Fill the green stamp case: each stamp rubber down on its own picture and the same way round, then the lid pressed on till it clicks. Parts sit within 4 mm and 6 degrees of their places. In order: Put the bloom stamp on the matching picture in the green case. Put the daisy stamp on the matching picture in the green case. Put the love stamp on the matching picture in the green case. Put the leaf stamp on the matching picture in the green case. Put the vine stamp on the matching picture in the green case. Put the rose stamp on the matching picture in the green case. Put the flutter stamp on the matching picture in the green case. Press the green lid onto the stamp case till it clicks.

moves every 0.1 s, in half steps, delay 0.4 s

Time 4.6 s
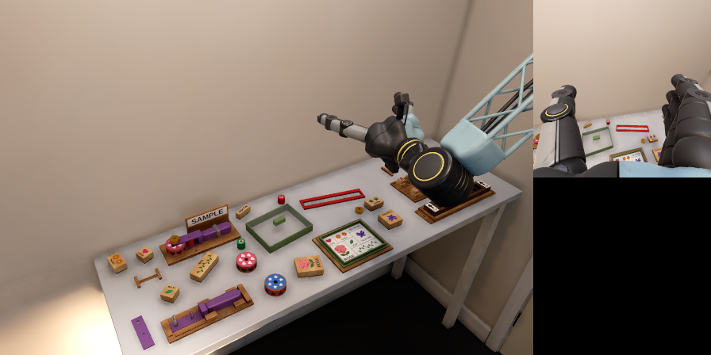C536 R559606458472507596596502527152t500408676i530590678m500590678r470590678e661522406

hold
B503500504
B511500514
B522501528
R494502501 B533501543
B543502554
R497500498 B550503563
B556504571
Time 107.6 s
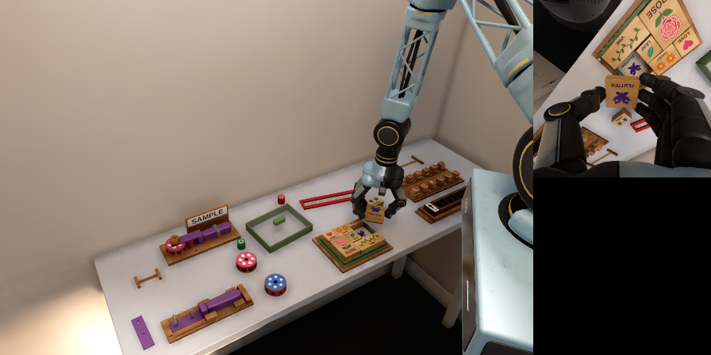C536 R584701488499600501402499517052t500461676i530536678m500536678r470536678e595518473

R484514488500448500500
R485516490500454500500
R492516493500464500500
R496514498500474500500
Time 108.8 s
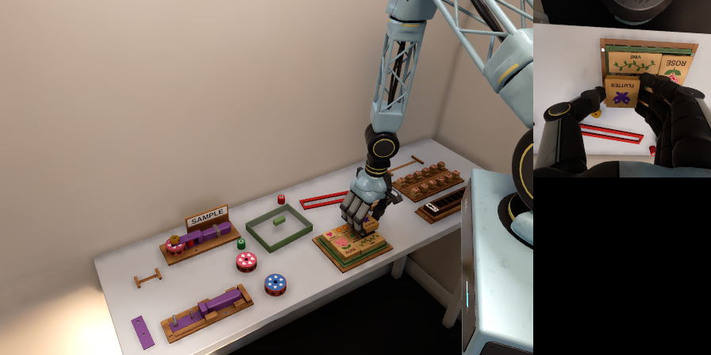C536 R578706484499600500412499452052t500461676i530536678m500536678r470536678e586523473

R498504497501500502500
R496508498504500502500e412508479
R497510499e412514479
R496510500
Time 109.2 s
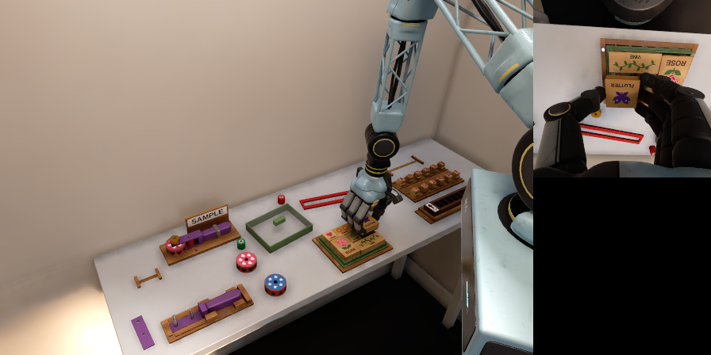C536 R578706484498600500412499452052t500461676i530536678m500536678r470536678e586523473

R503508501
R503506501
R496506498
hold
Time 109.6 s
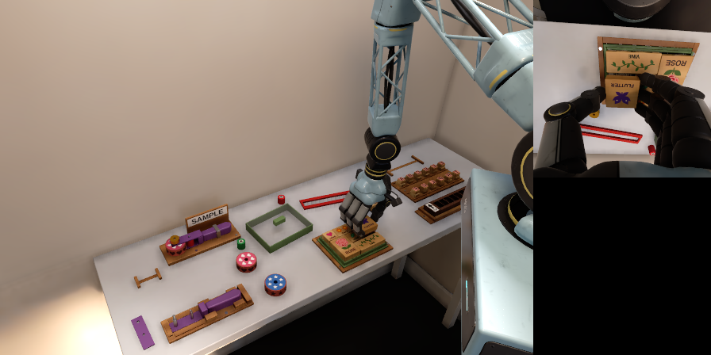C536 R577708484497600502412498452052t500461676i530536678m500536678r470536678e573525471

R499504498
R500506500
R500508500
R500508500
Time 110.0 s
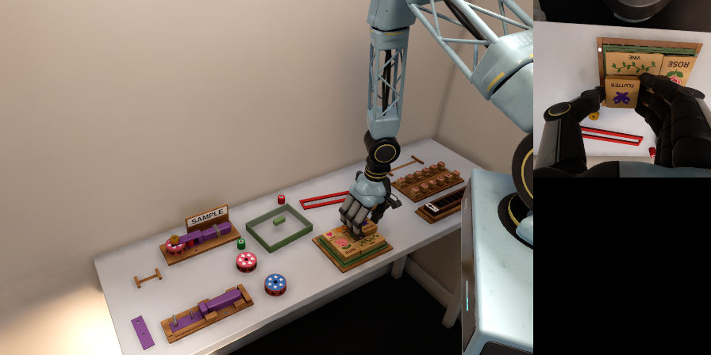C536 R577709484497600502412499452052t500461676i530536678m500536678r470536678e571526470

R500500500
hold
hold
hold
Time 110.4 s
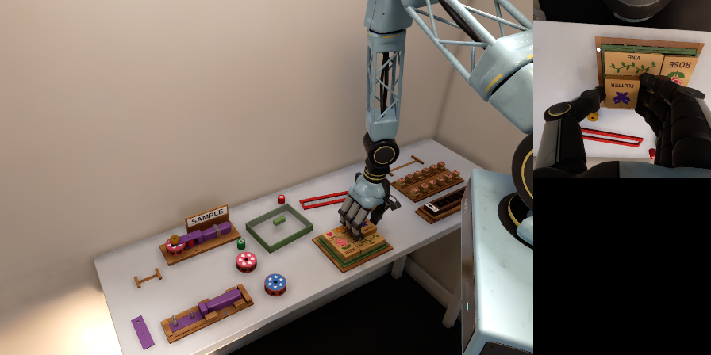C536 R577710483497600502413498452052t500461676i530536677m500536678r470536678e570527471

hold
hold
Rm500496500r500497500
Rt500504499i500498500m500498500r500499500
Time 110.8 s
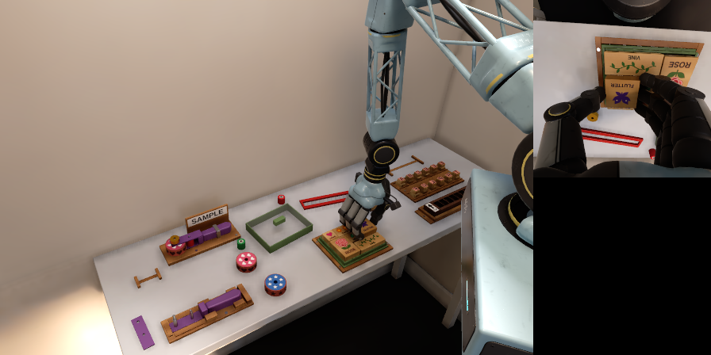C536 R577710484497600502412498452052t500461676i530536677m500536678r470536678e570527471

Rt500499500i500501500m500500499r500500499
Rm500501500r500501500
Rt500499500i500501500
Rt500499500i500502500m500501500r500501500
Rt500498500m500502500r500502500
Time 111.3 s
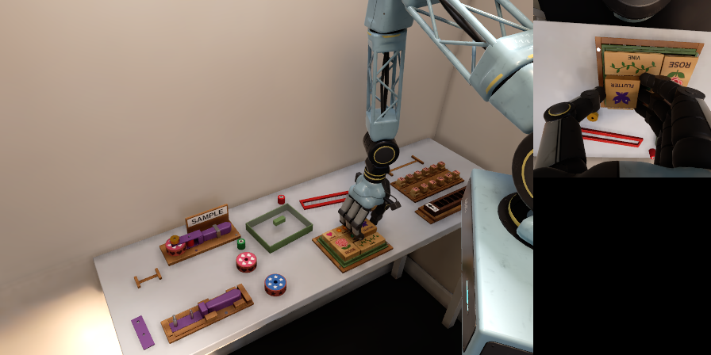C536 R577710484497600502412498452053t500461676i530536677m500537678r470536678e570527470

Rt500496500i500506500m500505500r500504500
Ri500506500m500504500r500504500
Ri500506500
Ri500502500
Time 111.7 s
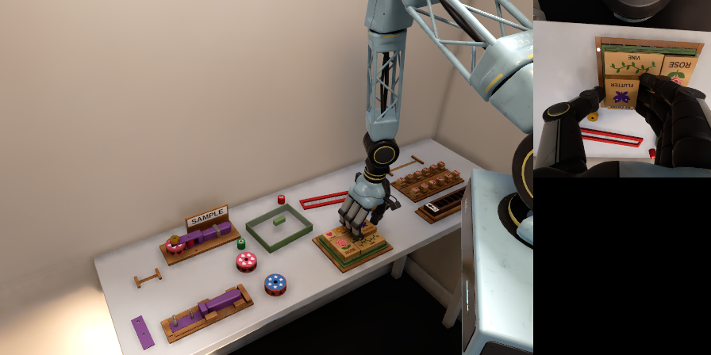C536 R577710484497600502412499452056t500459676i530538677m500538678r470537678e570527470

hold
Ri500499500
hold
hold
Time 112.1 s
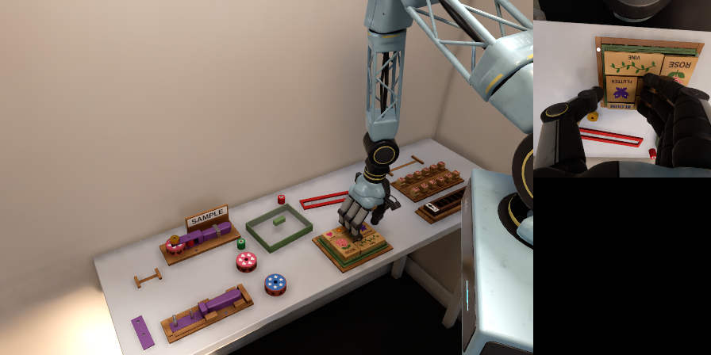C536 R577710484497600502412499452063t500456676i530543677m500542678r470541678e570527470

R500474500
R494452501t500501500i500499501
R463452508
R430470510499498498500e584478514
R401484516499494498500e560500516
R387492516499494498500e532516516
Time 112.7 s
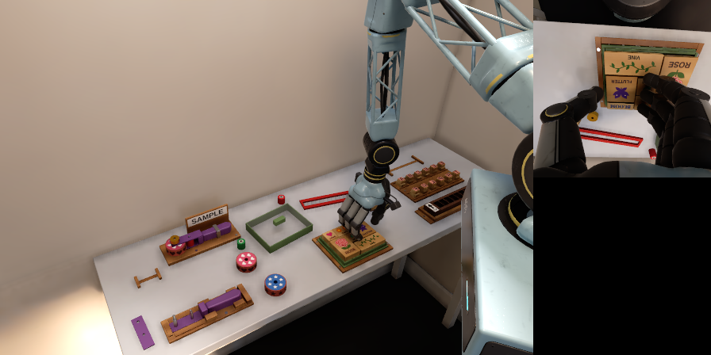C536 R577707484498600502412499452063t500456676i530542677m500542678r470541678e575522470

R384496516500494500500e509528516
R383500517498494501500e489532513
R381500518498492501500e476534511
R381502518499492498500e469540511
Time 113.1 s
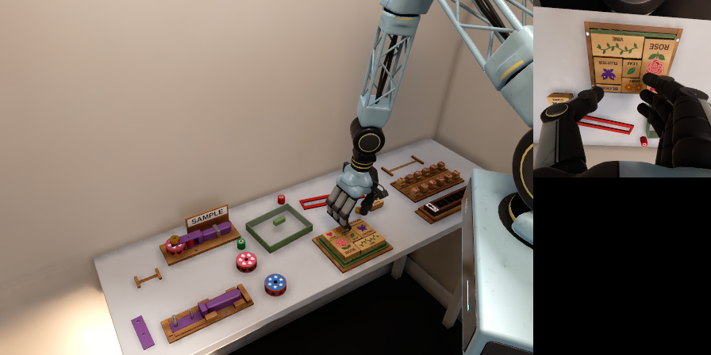C536 R562701486499600502414500449062t500456676i530542678m500542678r470541678e586521472

R385502517
R393502515500496500500
R410502512500496500500
R433502508500496500500
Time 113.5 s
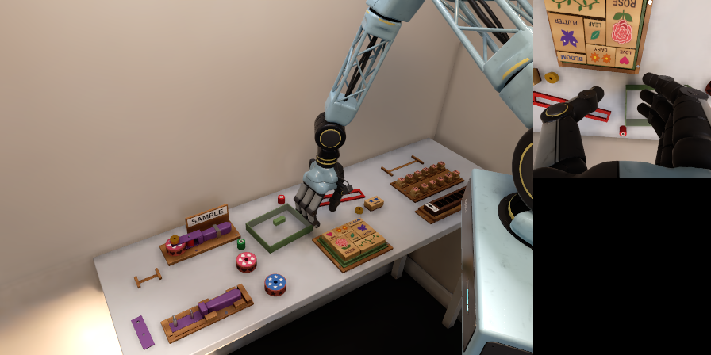C536 R536701490500600500416500445062t500456676i530542678m500542678r470541678e583528475

R462502506
R485500502
R498500501
hold
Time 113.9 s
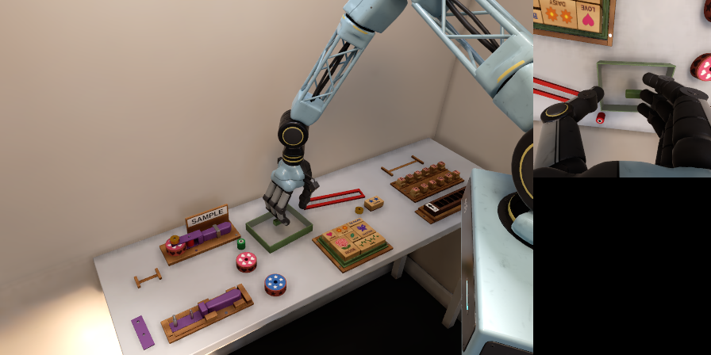C536 R519702492501600500418501443062t500456676i530542678m500542678r470541678e575535476

hold
hold
R498502501
R494516501t500501500i500499500
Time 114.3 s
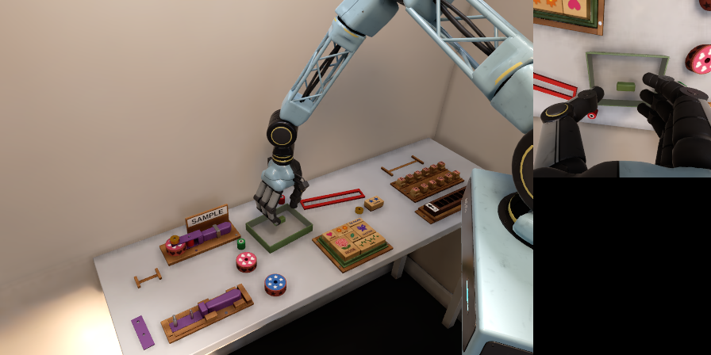C536 R515702492501600500418500443062t500456676i530542678m500542678r470541678e574535475

R487534501t500504500i500498500m500498500r500498500
R488542500t500501500m500499500r500499500e486538508
R493540500501498502500t500502500r500499500
R500530500t500501500m500499500
R501520497t500501500
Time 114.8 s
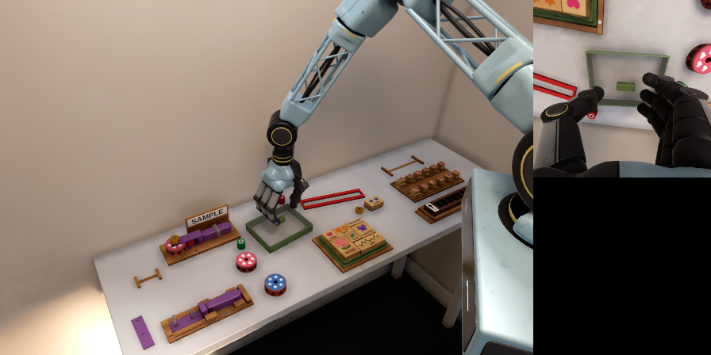C536 R515704493500600500418500443062t500457676i530542678m500542678r470541678e573538476

R500508500t500499500
Rt500499500
hold
Rt500502500i500499500m500499500r500499500
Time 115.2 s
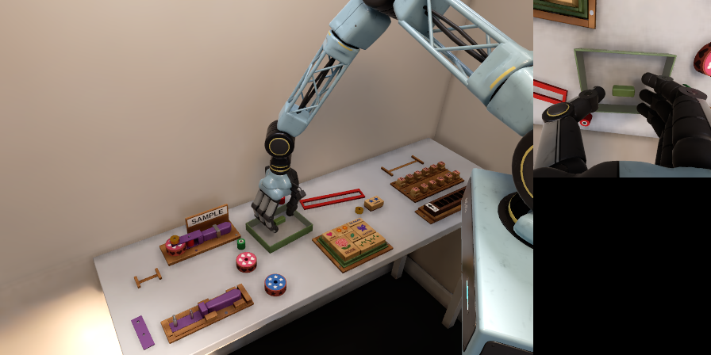C536 R513711492500600500419500442058t500459676i530540678m500540678r470540678e571543477

Rt500505500i500495500m500495500r500495500
Rt500509500i500492500m500492500r500492500
Rt500512500i500488500m500489500r500489500
Rt500512500i500488500m500489500r500489500
Rt500513500i500488500m500489500r500489500
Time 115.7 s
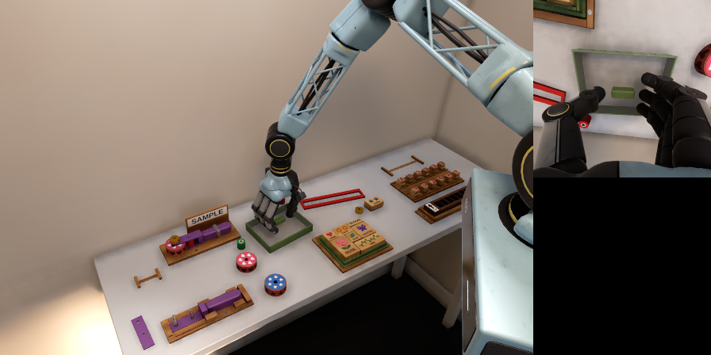C536 R513711492499600500419499442058t500459676i530539678m500540678r470539678e571544477

Rt500502499i500501500m500499500r500501500
Rt500504498i500502500m500498499r500501500
Rt500508496i500500499m500495498r500500499
Rt500510496i500497498m500494498r500497498
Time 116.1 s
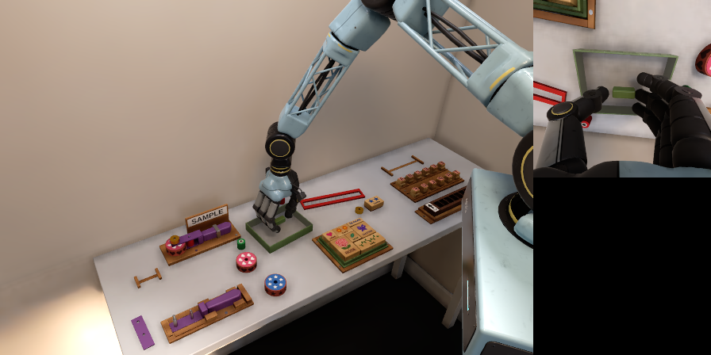C536 R513711492500600500419500442038t500469676i530527678m500531678r470526678e571543477

Rt500512497i500494499m500491499r500494499
hold
Ri500497500m500490499
Rt500511497i500498500m500488498r500498500
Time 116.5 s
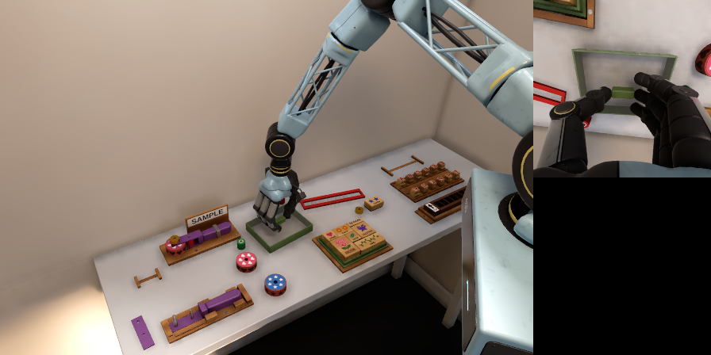C536 R513711493499600500419500442037t500471675i530528677m500531677r470526677e571544477

Ri500498500r500498500
hold
R500492500
R500468500500500500500
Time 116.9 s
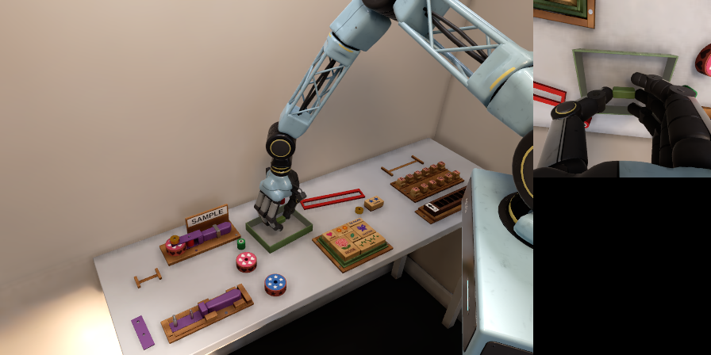C536 R513711493499600500419499442036t500473675i530522676m500531678r470521677e572544477

R509440499t500511497i500499500m500486498r500499500
R527418494500502500500
R551424484500504500500e547422485
R577446477500504500500t500511497i500499500m500484496r500498500e549430485
R594470471500506500500e546444487
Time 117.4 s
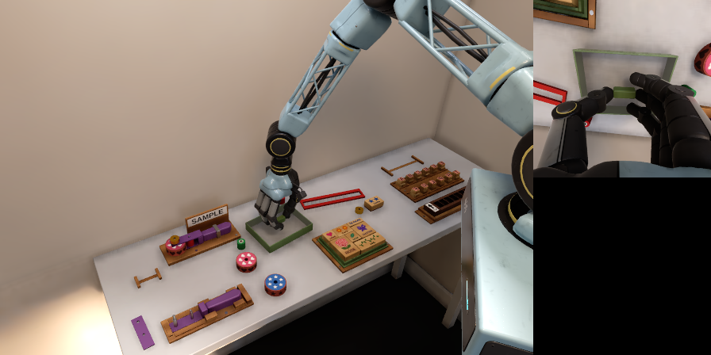C536 R513708493499600500419499442035t500474675i530521676m500532678r470520677e574539476

R599484471499506498500e540452489
R600492470497506499500e532462488
R600498470497506499500e525466488
R600502470499506498500i500499500m500483496e521470488
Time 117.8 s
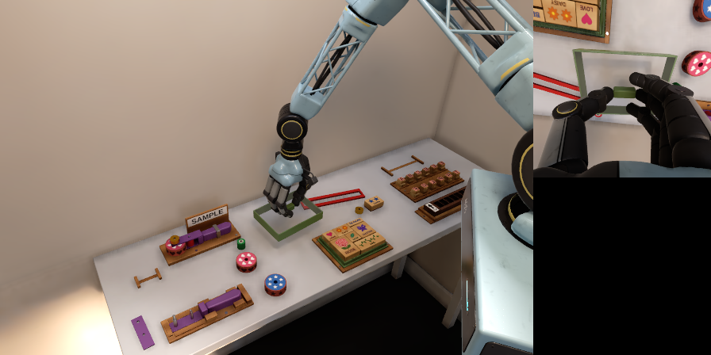C536 R525695489499600501417499444035t500474675i530520676m500532679r470518676e582524473

R599504468499506498500e512474489
R596510470e498482489
R591516473500504500500e477488488
R572522477499504498500e460502491
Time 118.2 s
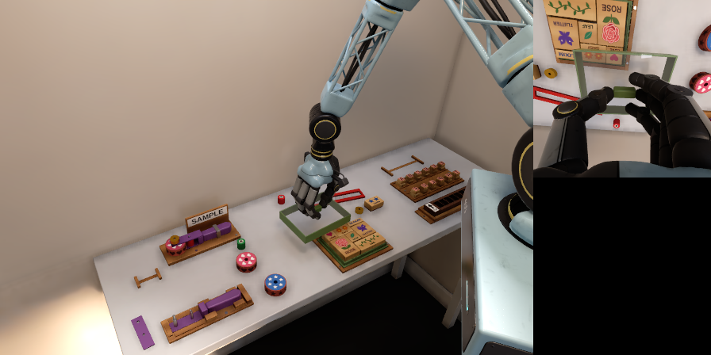C536 R548693483499600500415499448035t500474675i530519676m500532679r470518676e587517470

R548528484e442514492
R523524491e448518493
R508514498e467510496
Re489502497
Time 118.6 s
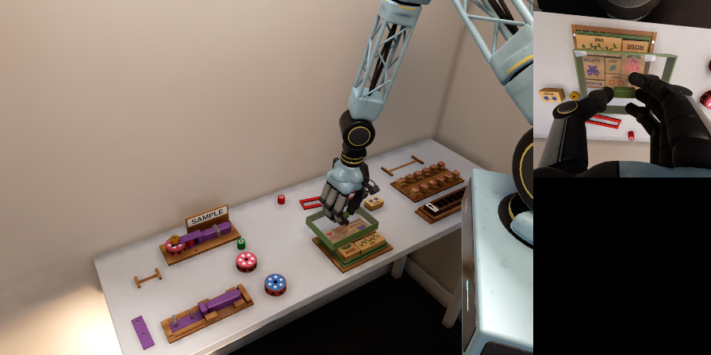C536 R564696478498600500413499450035t500474676i530518676m500532679r470517676e583514468

hold
hold
R500498500
hold
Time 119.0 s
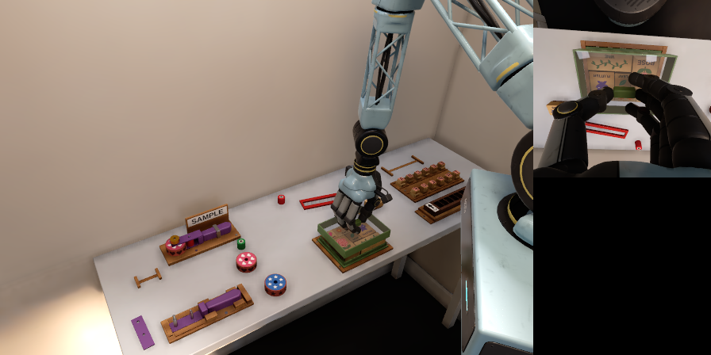C536 R569700477499600500413499451035t500474676i530518676m500532679r470517676e577516467

hold
hold
hold
R503504498499500503500
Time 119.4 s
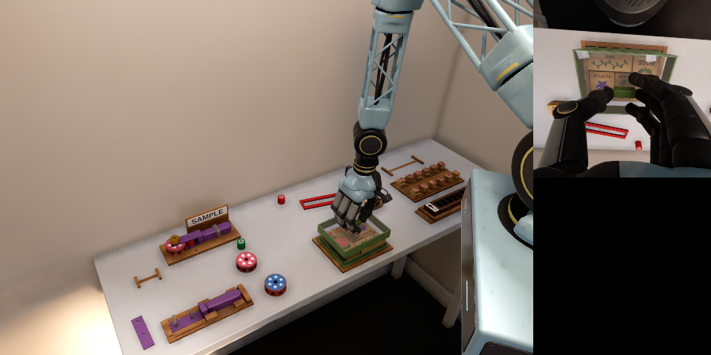C536 R569700477499600500413499451035t500474676i530518676m500532679r470517676e577516467

R505508497500500504500i500499500m500482495r500499500
R505510497
R500510500
R500512500
R501512502
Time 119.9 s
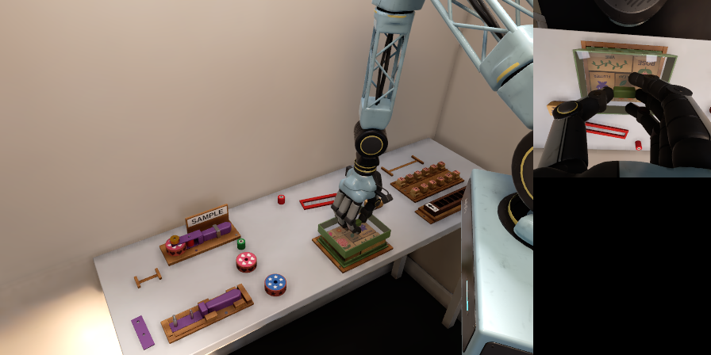C536 R569701477498600500413498451035t500474676i530518676m500532679r470517676e577517468

R500510500
R499510498
R501512497
R500512500
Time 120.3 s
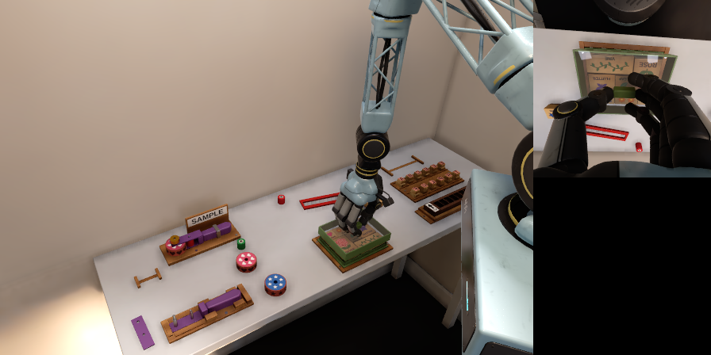C536 R569703477497600500413497451035t500474676i530518676m500532679r470517676e574519468

R500512500
R500510500
R502510499
R500510500
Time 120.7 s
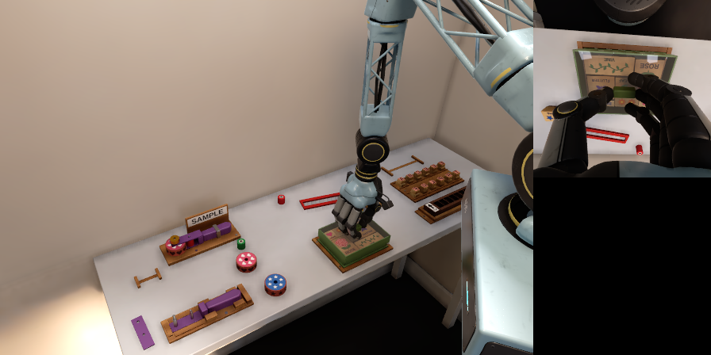C536 R569706477497600500413497451035t500474676i530518676m500532679r470517676e571522468

R500512500
R500510500
R500506500
R500500500
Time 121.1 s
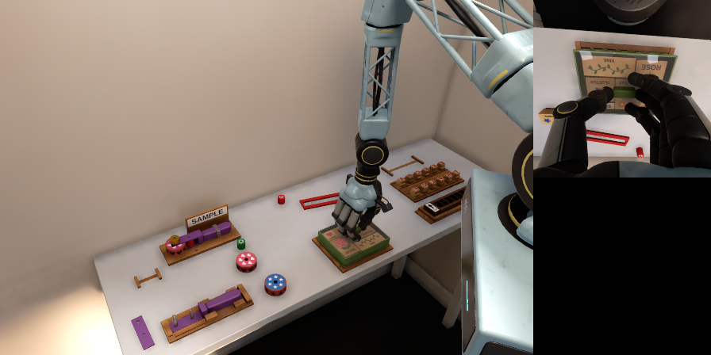C536 R569708476497600500413497451035t500474676i530518676m500532679r470517676e569524468

hold
hold
hold
hold
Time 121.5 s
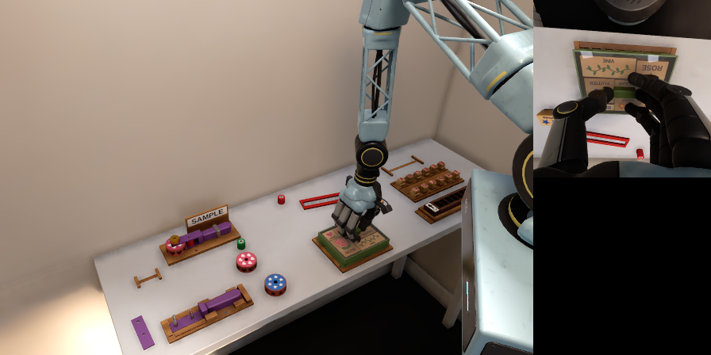C536 R569708476497600500413498451035t500474676i530518676m500532679r470517676e568525469

hold
R500502500t500510498
R500508500
R500514500
R499518498i500501500m500484496
R499522498t500512496m500486497r500501500
R499522498
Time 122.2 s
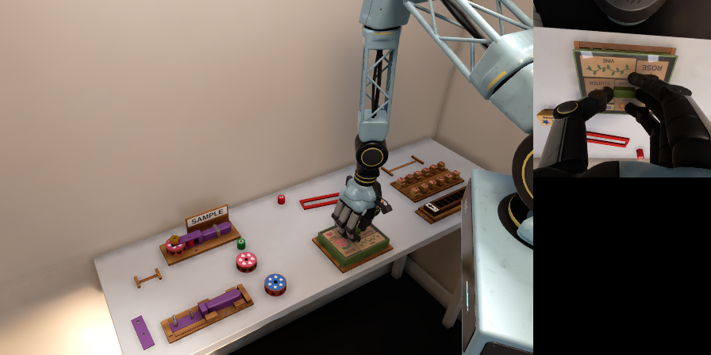C536 R569708477497600500413498451034t500474676i530518676m500532679r470517676e568525468

R499522498
R499524498
Rt500512496r500499499
hold
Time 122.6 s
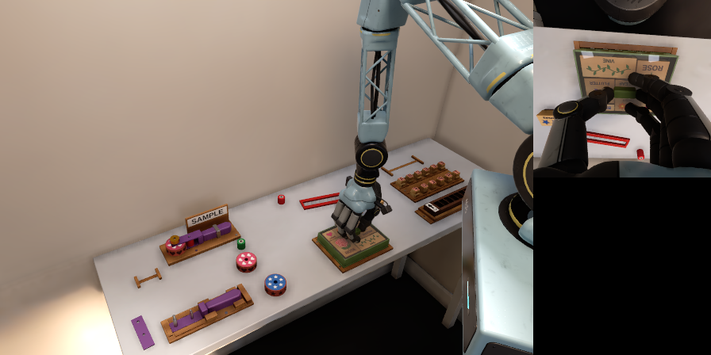C536 R569709477498600500413498451035t500475675i530518676m500533679r470517676e567525468

hold
R499502498t500506498m500492499
Rt500499500m500500501r500501501
R499504498i500501500m500501500r500502501
